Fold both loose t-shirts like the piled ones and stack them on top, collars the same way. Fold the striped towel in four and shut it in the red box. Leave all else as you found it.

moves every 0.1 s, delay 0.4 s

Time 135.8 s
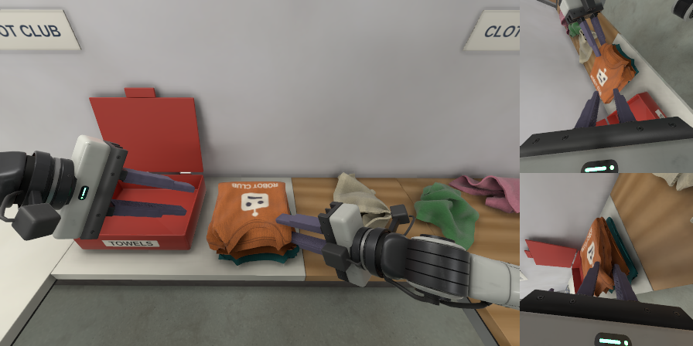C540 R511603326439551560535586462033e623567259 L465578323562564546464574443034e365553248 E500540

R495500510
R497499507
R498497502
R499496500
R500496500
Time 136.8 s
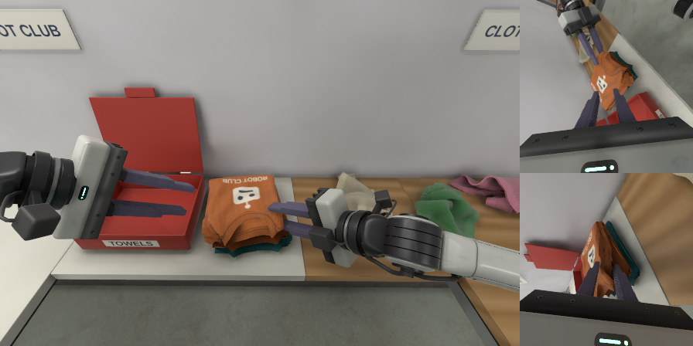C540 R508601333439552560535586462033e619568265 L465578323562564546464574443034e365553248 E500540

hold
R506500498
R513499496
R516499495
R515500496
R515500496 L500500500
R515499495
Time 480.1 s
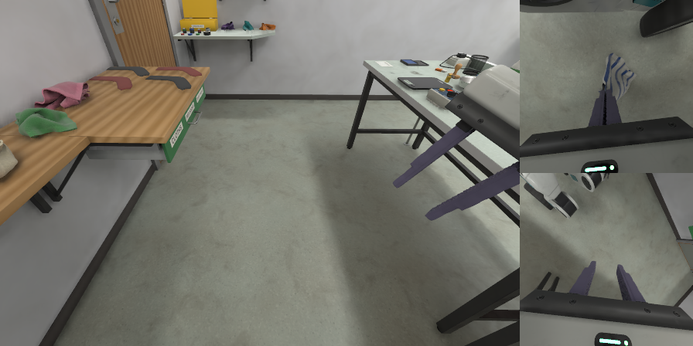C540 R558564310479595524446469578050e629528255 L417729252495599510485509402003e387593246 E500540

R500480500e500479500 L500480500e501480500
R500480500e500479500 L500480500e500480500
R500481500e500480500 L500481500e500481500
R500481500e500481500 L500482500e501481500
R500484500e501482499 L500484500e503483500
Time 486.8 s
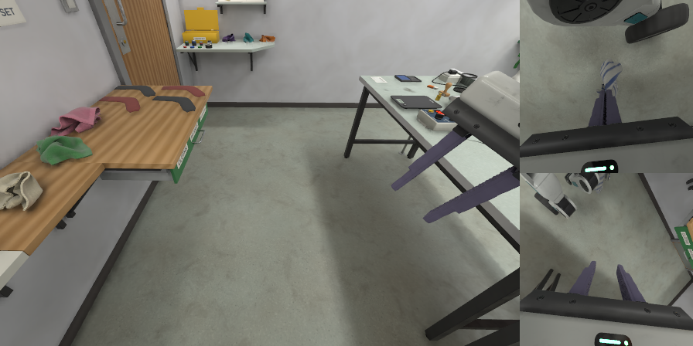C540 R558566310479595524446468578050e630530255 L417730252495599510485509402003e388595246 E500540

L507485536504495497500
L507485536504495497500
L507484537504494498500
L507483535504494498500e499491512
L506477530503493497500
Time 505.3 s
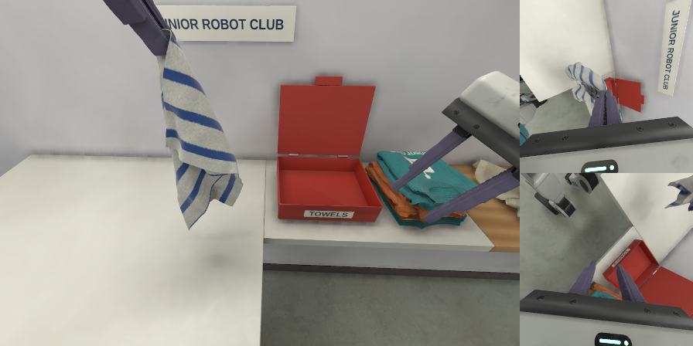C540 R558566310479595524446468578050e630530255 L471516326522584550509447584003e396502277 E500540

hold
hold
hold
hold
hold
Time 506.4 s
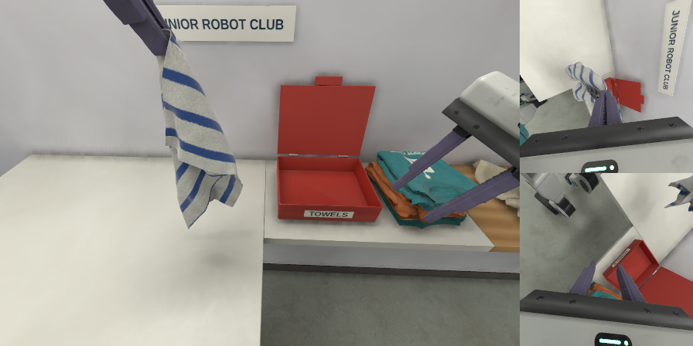C540 R558566310479595524446468578050e630530255 L471516326522584550509447584003e396502277 E500540

hold
R497500499502495501500 L498501499501506502500
R495500498504489502500 L496502498502512504500
R494500498505487502500 L494502497502515505500
R493500499505488502500 L495501497502515505500
R494500499504488503500 L495502497502514505500
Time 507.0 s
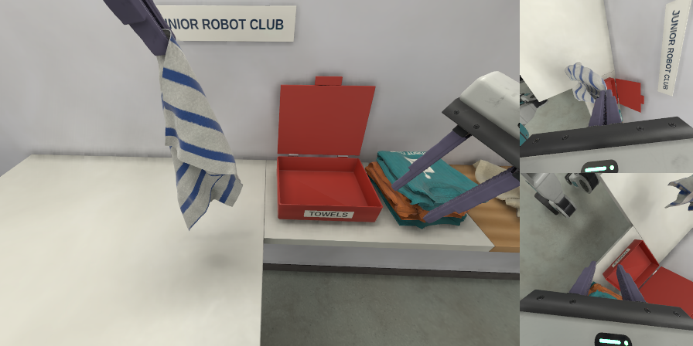C540 R557566310478594524444467576050e630530254 L471516325523584550513447584003e395502277 E500540

R494500498504487503500 L495502498502514505500
R494500498505487503500 L495502498502515505500
R494500498505488502500 L494502497502515505500
R493500498505488502500 L495502497502514505500
R493500498504488503500 L495501498502514505500
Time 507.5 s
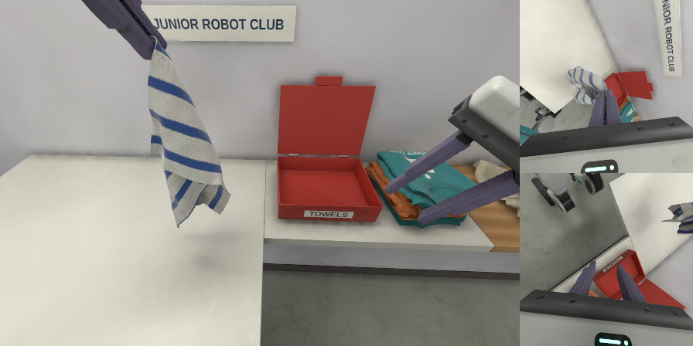C540 R554566309469591526430459559050e631532251 L468517324528584547537446575003e392505277 E500540

R494500498504488503500 L495502498502514506500
R494500499505488502500 L495502497502514506500
R494500498505487502500 L495502497502515505500
R494500498505487503500 L495502498502515505500
R494500498504488503500 L495502498502514505500
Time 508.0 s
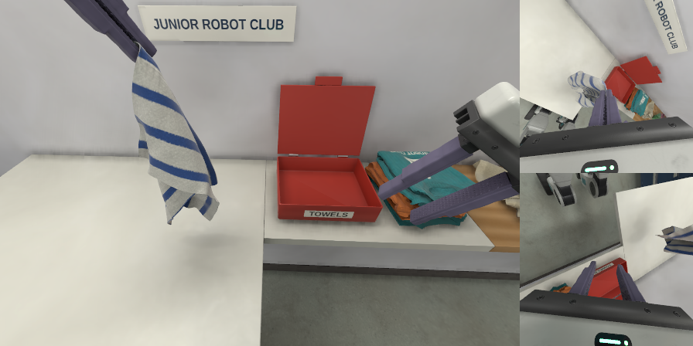C540 R551566308458587525421451537050e633534247 L465518323532585541562448559003e390509277 E500540

R494500498504488502500 L495502497502514505500e497501498
R494500498505488502500 L494502497502514505500
R493500498505488503500 L495501497502515505500
R493501499506489503500 L495502497502515504500
R493502499507490503500 L495502498503515502500
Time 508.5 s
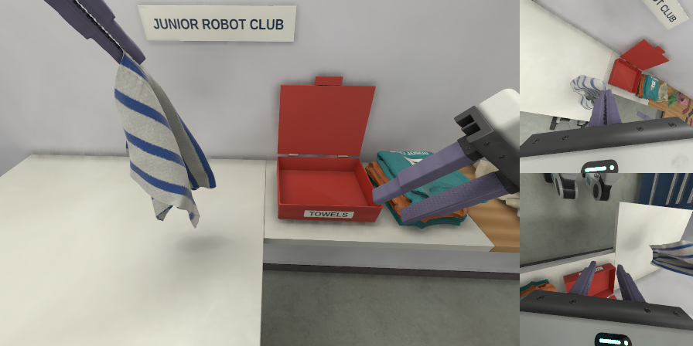C540 R547566307449583522417445513050e634536244 L463519321535587536580453537003e388511277 E500540

R493503498508490502500 L494502498504515501500
R492502499508491503500 L495502497504515502500
R492502499508491503500 L495502497503515502500
R493503499508491503500 L495502497503515502500e495501495
R493503499508490503500 L495502497503515501500e493499492
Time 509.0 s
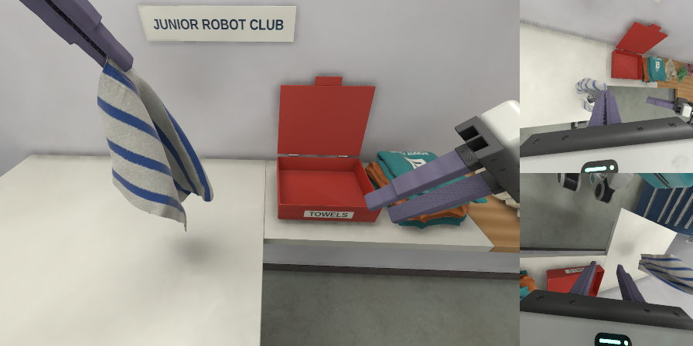C540 R544567306440578520420442488050e634537243 L460520320538588530590458509003e387514277 E500540

R493502499508490503500 L495501497503515501500e495501495
R492502499508491503500 L495501497503515502500
R492503499508491503500 L495502497504515502500
R493503499508491503500 L495502497504516501500
R493502499507491503500 L495502497503515501500
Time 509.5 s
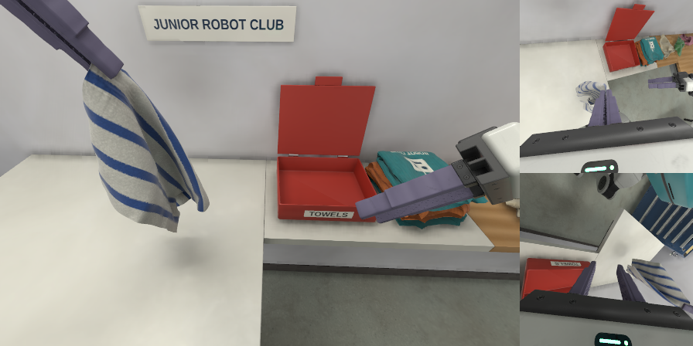C540 R539568306433571520427441465050e635539240 L457521318544587523590460480003e384516275 E500540

R492502500508490503500 L495502497503515502500e499501499
R492502500508490503500 L495502497503515502500e497497495
R493502499508491502500 L495502497503515502500e498498497
R493503498508491503500 L495501497504515502500
R493503499508491503500 L495502497504515502500e500499499
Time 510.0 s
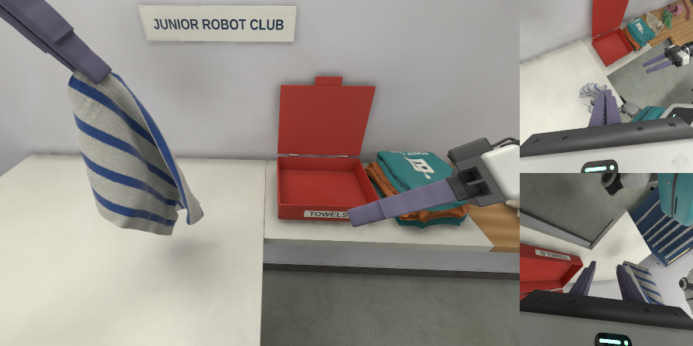C540 R535569305426565517439444444050e635540239 L454522317547587516581465452003e383519274 E500540

R492503499508491503500 L495502497503515501500e499497497
R490502499510491504500 L495502497503515500500e499500499
R488503499511492504500 L496503498503515499500e499503501
R487504499512492505500 L496503498503514499500e500504502
R486504499512492505500 L496503498503514499500e499501499
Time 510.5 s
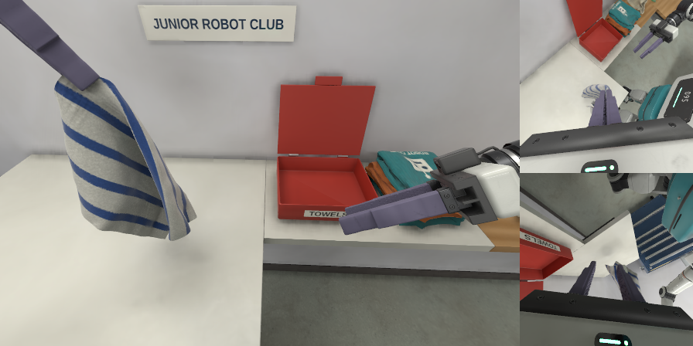C540 R531570305420558513453452426050e635541240 L451523315547588508564472428003e382518273 E500540

R487504499512493505500 L497503497503514499500e499498498
R487503498512493505500 L496502497502514499500
R487503498512492505500 L496502497502514499500
R487504499513492505500 L497503497503514499500
R487504499513492505500e498505507 L496503497503514499500e500499499
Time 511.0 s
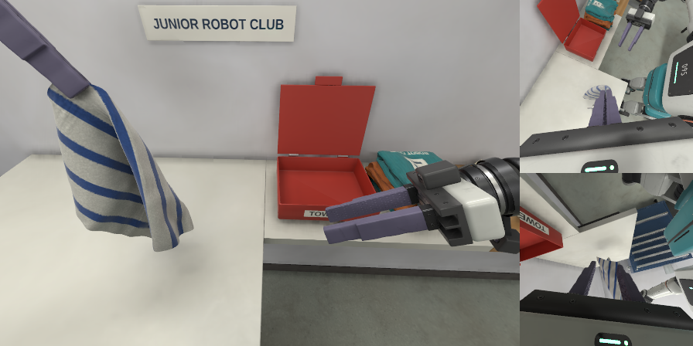C540 R524573304413548511470467411050e634543242 L449525314550587499540475412003e381519273 E500540

R487503499512493506500 L496503497503514499500e499495497
R487503499512493505500 L496503498503514499500e500498499
R488504499511493504500 L496502498502513499500e502500502
R493502499507495503500 L498502499501508499500e502500502
hold
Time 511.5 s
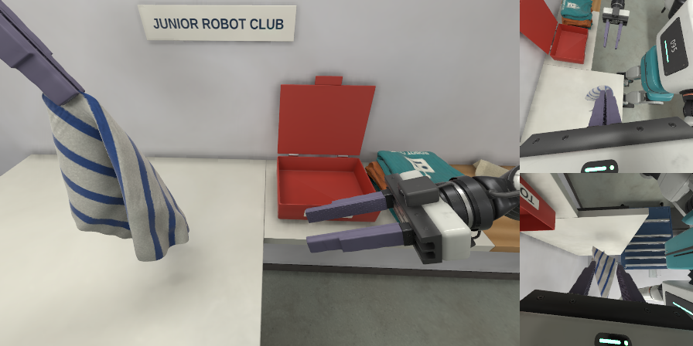C540 R516575303407536508488489401050e633547246 L447526312550586489512480403003e382519273 E500540

R500500500
hold
hold
hold
hold
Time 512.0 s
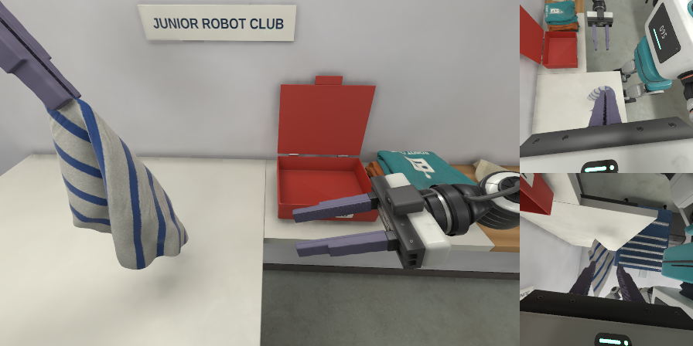C540 R513575303405531505495500400050e632550249 L446527311549585484499482402003e382518274 E500540

hold
hold
hold
hold
hold
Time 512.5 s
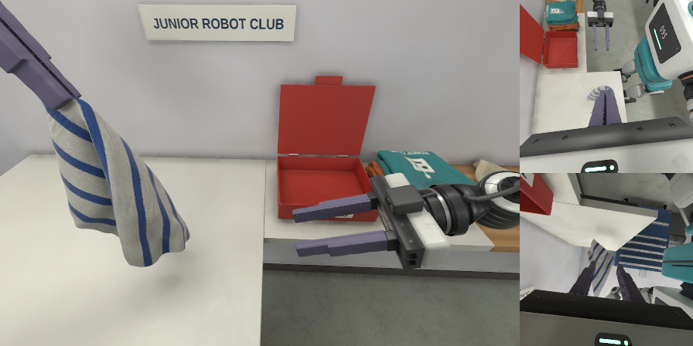C540 R513576303405531505495500400050e632550249 L446527311549586484499482402003e382518274 E500540

hold
hold
hold
hold
hold
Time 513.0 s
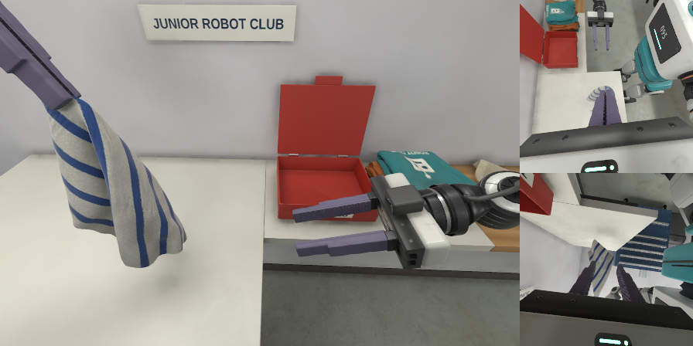C540 R513576303405531505495500400050e632550249 L446527311549586484499482402003e382518274 E500540

hold
hold
hold
hold
hold
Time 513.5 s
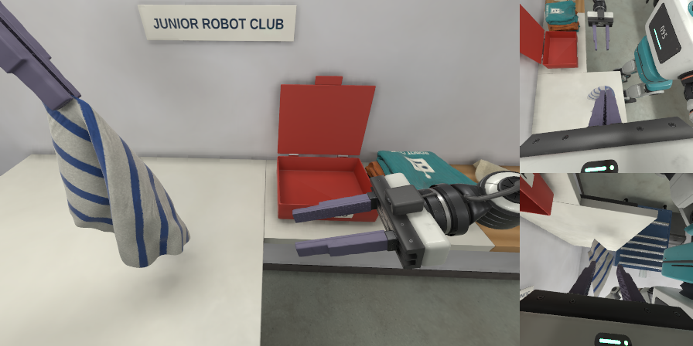C540 R513576303405531505495500400050e632550249 L446527311549586484499482402003e382518274 E500540

hold
hold
hold
hold
hold
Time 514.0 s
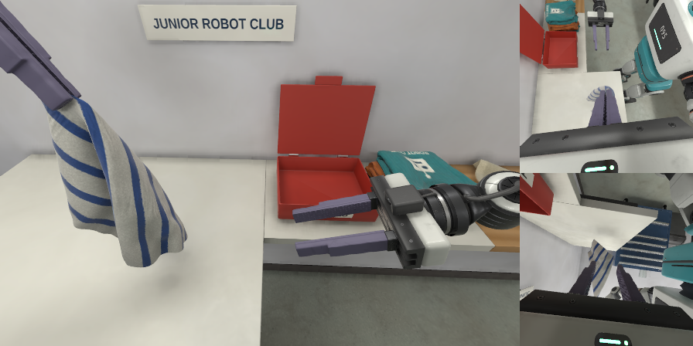C540 R513576303405531505495500400050e632550249 L446527311549586484499482402003e382518274 E500540

hold
hold
hold
hold
hold
R497500502500501500505 L500500502500494500500
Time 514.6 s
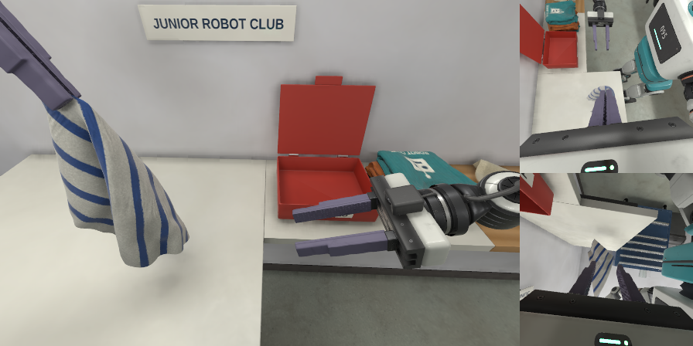C540 R513576303405531505495500400050e632550249 L446527311549586484499482402003e382518274 E500540

R495500505500502500500 L501500504500488500500
R494500506500503500500 L501499505500485500500
R494500506500503500500 L501499506500485500500
R494500506501503500500 L501500506500485500500
R494500506500503500500 L501500505500485500500
R494500505500503500500 L500500505500485500500
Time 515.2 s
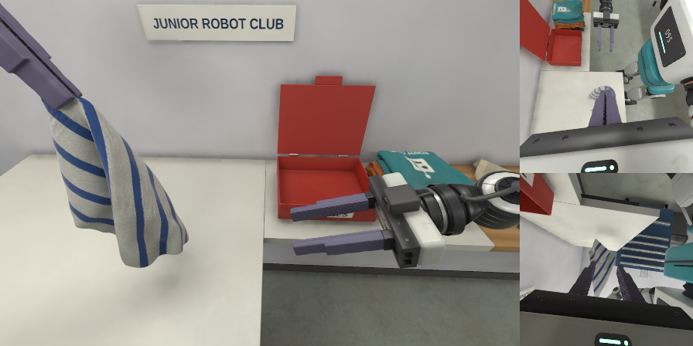C540 R512576304405531506494500400055e631550250 L446527312551586489508482402003e381519272 E500540

R494500505500503500500 L500500506500485500500
R494500506500503500500 L501500506500485499500
R494500506 L501500505500485500500e495497491
R494500506500502500500 L501500505500485500500
R495500506500503500500 L501499506500485500500
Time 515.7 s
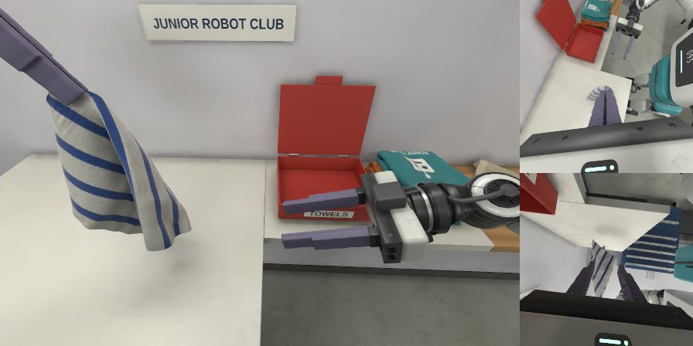C540 R508576308406531512487500401055e630551253 L446527316551586505539482410003e377519267 E500540

R494501505500503500500 L501500506500485500500
R494501506500503500500 L501500505500485500500
R494500506500503500500 L501500505500485500500
R494500506500503500500 L500500506500485500500
R494500506500503500500 L501500506501485500500
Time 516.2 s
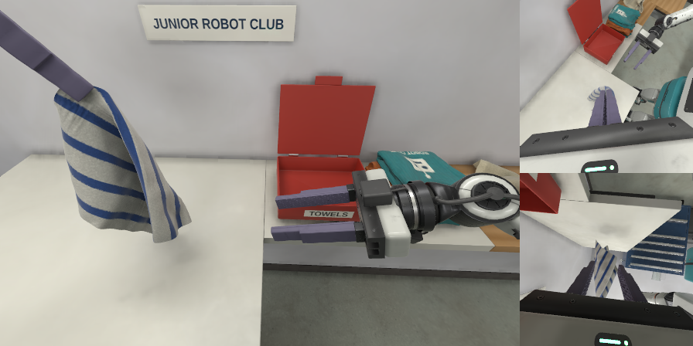C540 R505576311406531516483500401055e629551256 L447527318548586519561482423003e375518264 E500540

R495501506500503500500 L501499505501486500500
R494500506500503500500 L501500505500485500500
R494500506500503500500 L501500505500485500500
R494500506500503500500 L501500505500485500500e502492499
R494501506500503500500 L501500505500485499500
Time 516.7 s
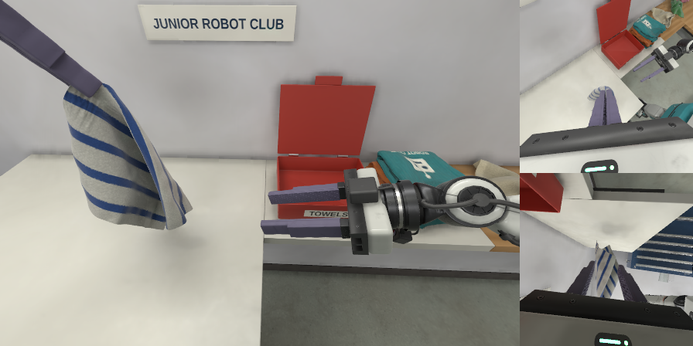C540 R502576314407531521478500403055e627550259 L447527322541586532581483444003e375517263 E500540

R493501506500503500500 L501500505500484499500
R493500506500503500500 L500500505500484500500
R494500506500503499500 L500499505500485500500
R494501506500503499500 L501500505500485500500
R494501507500503500500 L501500505500485500500
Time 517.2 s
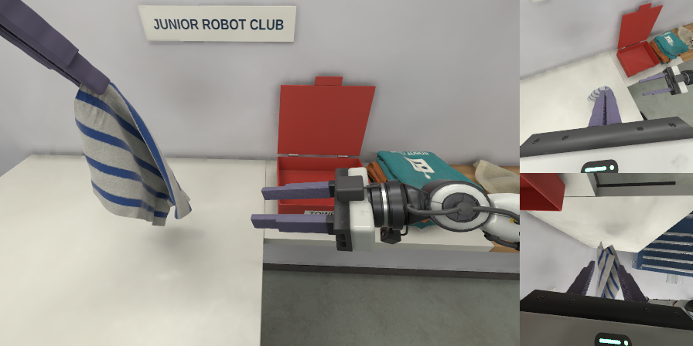C540 R498577318409531527472500404055e625546265 L448527325529585543594482473003e377513263 E500540

R494500506500503500500 L501500505500485500500
R493500504e496510505 L501500505500484500500e504495503
R494500505500503500500e498524502 L501500504500484500500e511487504
R495501507500504500500e496526502 L501500505500485501500
R494500507500503500500 L502499505500485500500
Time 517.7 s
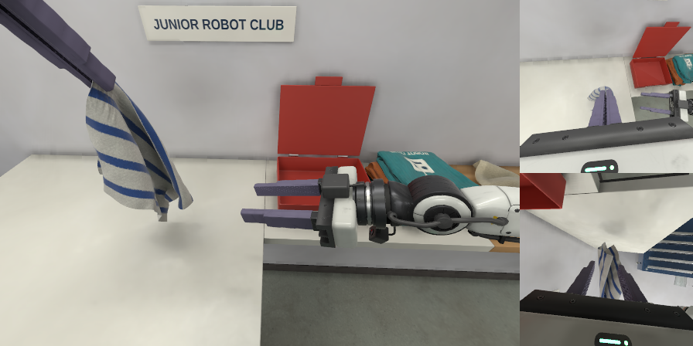C540 R494577321410531531467500406055e622539270 L448527327516585549598482499003e380509266 E500540

R493500507500503500500 L501500505500484500500
R494500506500503500500 L500500505500484500500
R494500506500503500500 L501500505500485500500
R494500506501503500500 L501500504500486500500e514487503
L500500503500491500500e509489499
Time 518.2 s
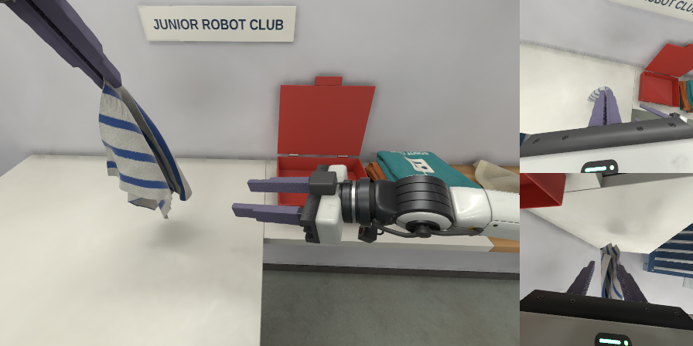C540 R491577324412531535463500407055e619548272 L449527330501585552594482528003e386503269 E500540

hold
R500500500
hold
hold
hold
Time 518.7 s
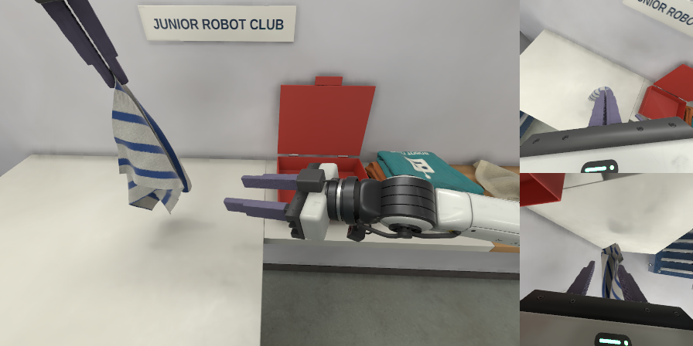C540 R488577327414531540458501409055e616554274 L449527332487586550584482552003e393497271 E500540

hold
L501499499
hold
L500500500
hold
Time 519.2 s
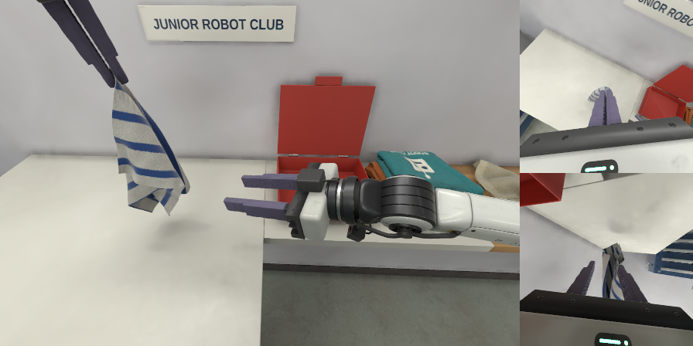C540 R488577327414531540458501409055e616554274 L449527332487586550584482552003e393497271 E500540

hold
hold
hold
hold
hold
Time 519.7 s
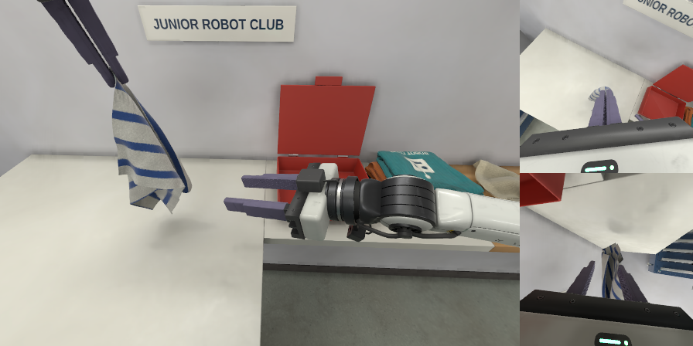C540 R488577327414531540458501409055e617554274 L449527332487586550584482551003e393497271 E500540

hold
hold
hold
hold
hold
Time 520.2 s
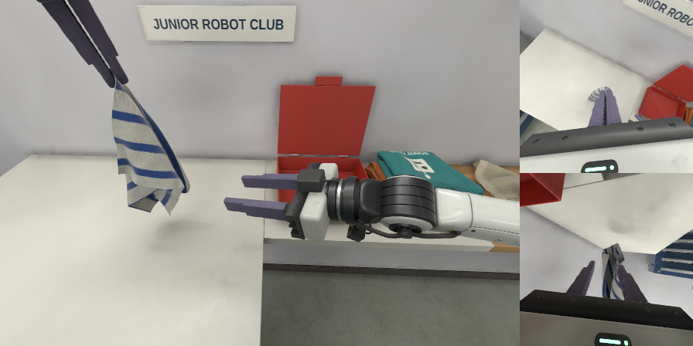C540 R488577327414531540458501409055e616554274 L449527332487586550584482551003e393497271 E500540

hold
hold
hold
R493502505500500501497 L501499499500497500500
R486503509 L502499498500493500500e507491498
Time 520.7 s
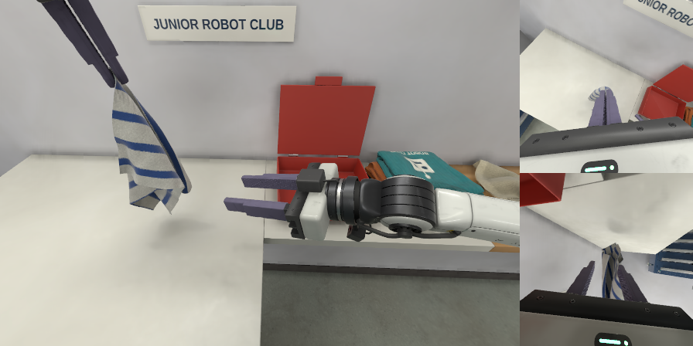C540 R488577327414531540458501409055e617554274 L449527332487586550584482551003e393497271 E500540

R484504511500501501500 L502500498500492500500
R484504510501501502500 L501500497500493500500e508490497
R484503510 L501500497500493500500
R484503511501501501500 L502500497500492500500e509489497
R484503511501501501500 L502500498500492500500
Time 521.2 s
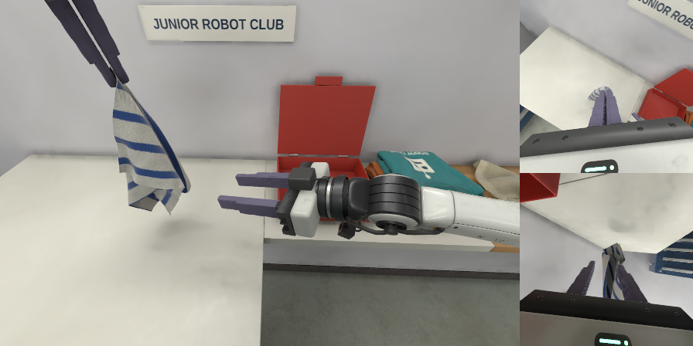C540 R484578329413530540458500409053e614556277 L450527332484586549580482557003e395495271 E500540

R485504510 L502500498500493500500e509489496
R485504510500501501500 L501501497500493500500
R485504509501501502500 L501500497500493500500e509491496
R491502506 L501500499500495500500
hold
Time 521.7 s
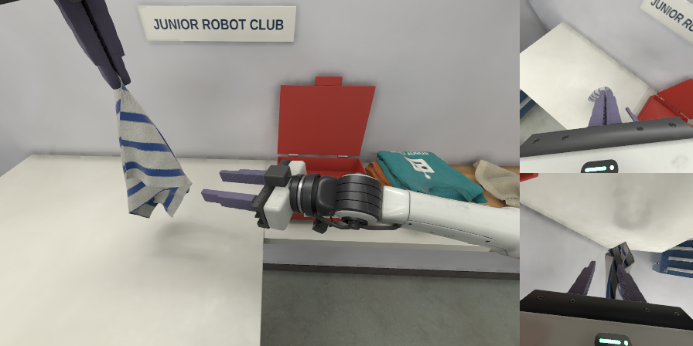C540 R475580335413528541457500410052e605563282 L450527330477586546571482568003e399490270 E500540

R500500500
hold
R500500500
hold
hold
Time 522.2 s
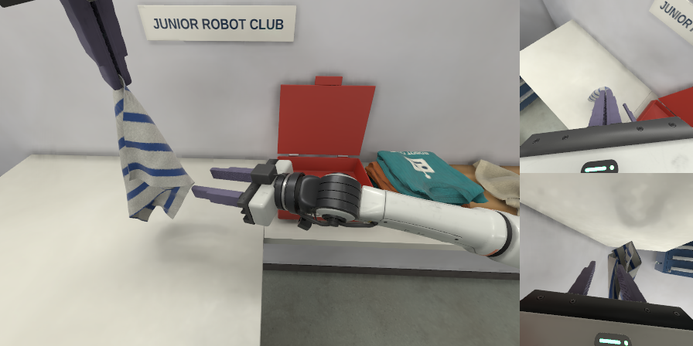C540 R470581338413526542456500410052e599566285 L451527330473585544565482574003e403486268 E500540

hold
hold
hold
hold
hold
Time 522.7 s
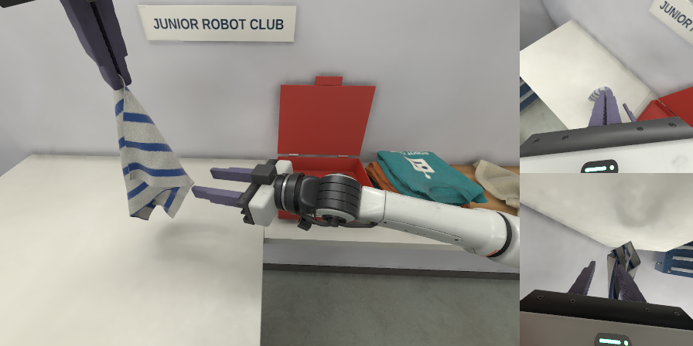C540 R470581338413526542456500410052e599567285 L451527330473585544565482574003e403486268 E500540

hold
hold
hold
hold
hold
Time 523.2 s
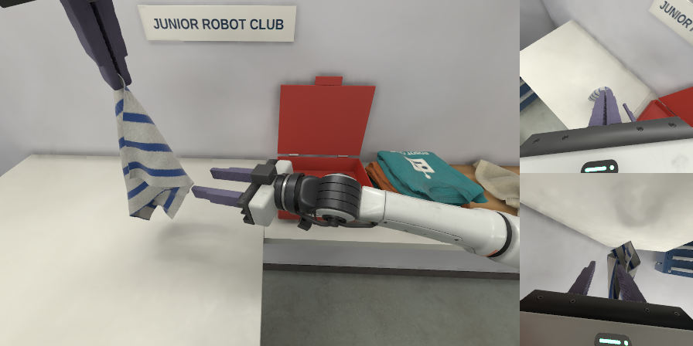C540 R470581338413526542456500410052e599567285 L451527330473585544565482574003e403486268 E500540

hold
hold
hold
hold
hold
hold
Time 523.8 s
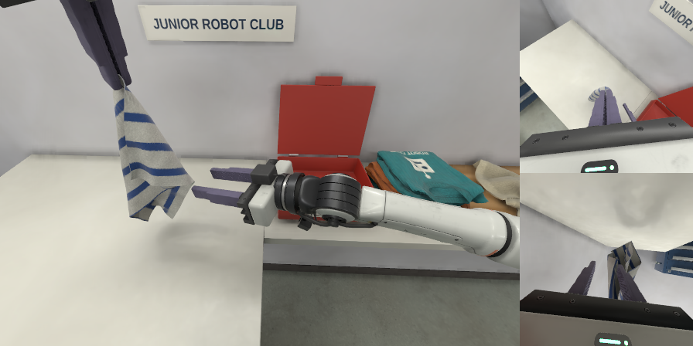C540 R470581338413526542456500410052e599567285 L451527330473585544565482574003e403486268 E500540

R491502501500501500494
R483504503500502500500
R479504504500502500500e479512506
R480504503500502500500e479510506
R480504503500503500500
R481504503
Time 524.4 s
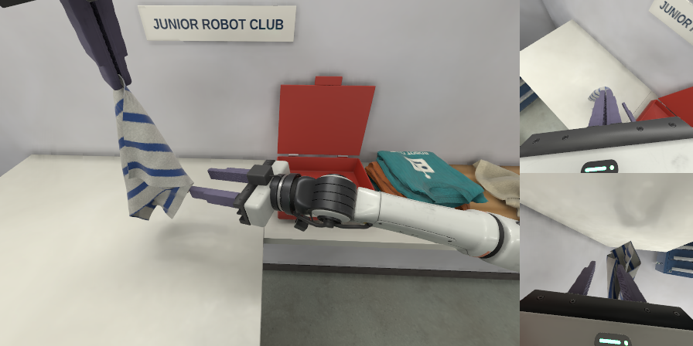C540 R467582339413526543456500410052e598568285 L451527330473585544565482574003e403486268 E500540

R489502502
R497500500500501500500
R500500500
hold
hold
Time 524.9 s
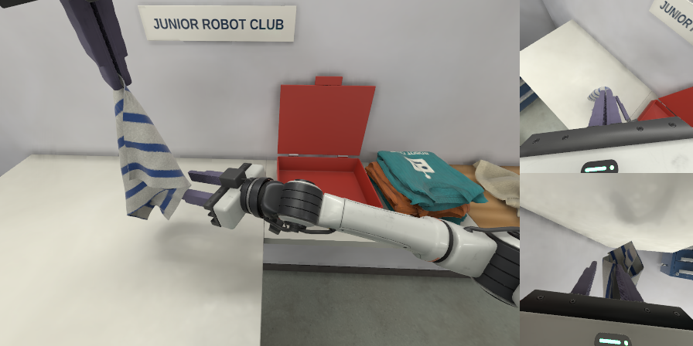C540 R456584341415526546452500412046e585575288 L451527330473585544565482574003e403486268 E500540

hold
hold
hold
hold
hold
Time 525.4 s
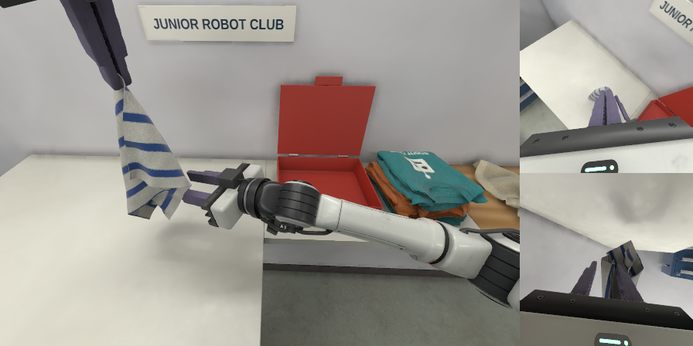C540 R456584341415526547452500412046e585576288 L451527330473585544565482574003e403486268 E500540

hold
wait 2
R496503501
R493506501
R495504501
hold
